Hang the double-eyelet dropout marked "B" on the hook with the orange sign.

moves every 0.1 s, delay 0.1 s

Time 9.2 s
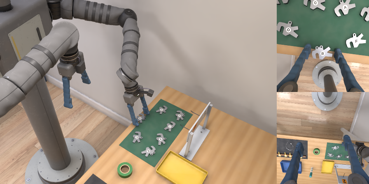C544 R442672422500600500534500594124e397623353 L504740449525595481441500420069e486656541

L500502500500500500492
hold
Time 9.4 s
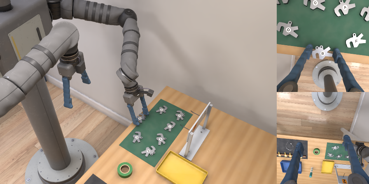C544 R442672422500600500534500594124e397623353 L504740449525595481440500420064e486656541

hold
hold
hold
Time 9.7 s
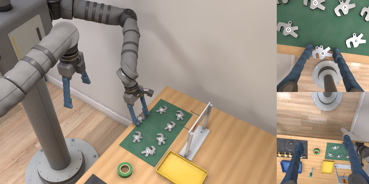C544 R442672422500600500534500594124e397623353 L504740449525595481440500420064e486656541

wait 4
L502497498500502499500
L503492497499505498500
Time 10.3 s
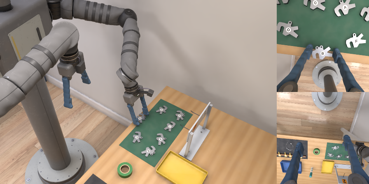C544 R442672422500600500534500594124e397623353 L504740449525595481441500420064e486656541

L506485494497510496500
L508479492495515493500
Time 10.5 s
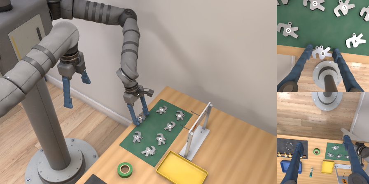C544 R442672422500600500534500594124e397623353 L505739448526595480438500422063e486655542

L510475490493521490500
L512474487491526488500
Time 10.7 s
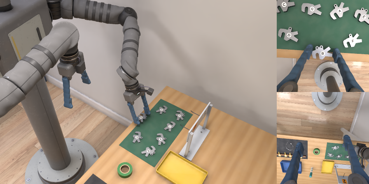C544 R442672422500600500534500594124e397623353 L506736447527593475431501427063e486654545

L514475485490529486500
L515477484489530485500
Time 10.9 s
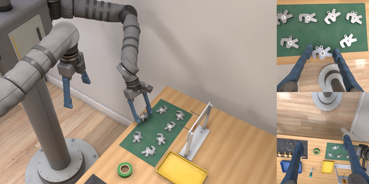C544 R442672422500600500534500594124e397623353 L508731445530589466421503439063e486653549

L516480484488529484500
L517482483486528483500
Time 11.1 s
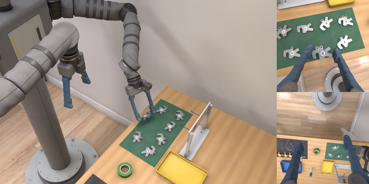C544 R442672422500600500534500594124e397623353 L511727442530584455412507453063e486653553

L518484482485527482500e495508521
L520485480484525480500e495511518
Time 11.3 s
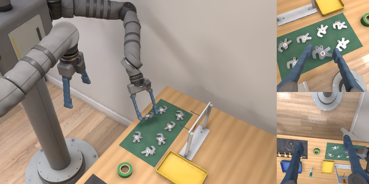C544 R442672422500600500534500594124e397623353 L514725439530577444406513467063e485655557

L522486478482521478500e494518513
L524488477481517476500e491531509
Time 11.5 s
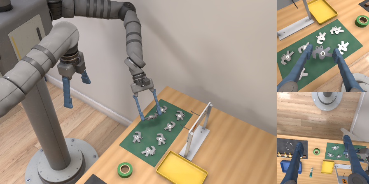C544 R442672422500600500534500594124e397623353 L517722435530569434405522480063e484656559

L524490475481511473500e484553505
L524491475481505472500e473577500
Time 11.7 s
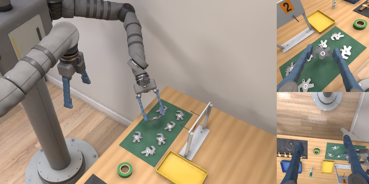C544 R442672422500600500534500594124e397623353 L521720431531557424407533486063e482663560

L521493478484499474500e458597493
L519495484487494478500e444606484
